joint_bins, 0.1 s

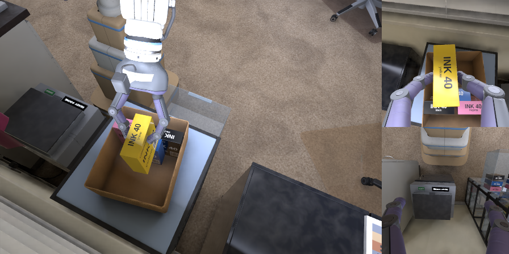R joints 121 -11 -88 94 -84 28 107, 281 13 617, 0 0 -100, 0 100 0, 126, tips 0 -74 146, 0 74 147. L joints 67 22 21 63 -1 -95 72, 604 559 644, 56 13 -82, 21 -98 -1, 29, tips 0 23 146, 0 -23 147. Torso joints 475. Camera 736 716 1028, -44 -16 -88, -42 91 4

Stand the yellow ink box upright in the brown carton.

128 128 128 128 128 128 128 255 128 128 128 128 128 128 131 125 123 120 130 134 131 30 128 128 128 128 128 128 128
